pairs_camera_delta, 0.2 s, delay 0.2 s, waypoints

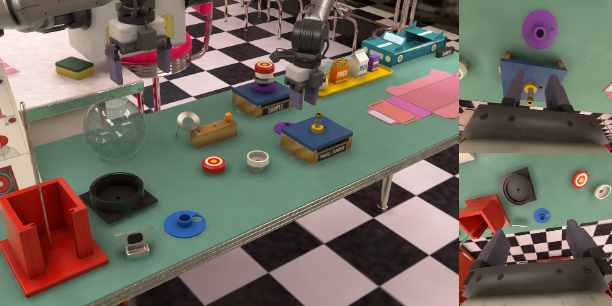R -176 -163 1083, -2 85 52, 81 -30 51, 94. L 191 -135 1420, -1 85 52, 82 -29 50, 38. Camera 731, 2 -85 -52

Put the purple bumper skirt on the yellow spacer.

R: position x=+0 y=+0 z=+0 | L: position x=-32 y=+23 z=+64 rotation rx=+0.1 ry=-0.6 rz=+0.0
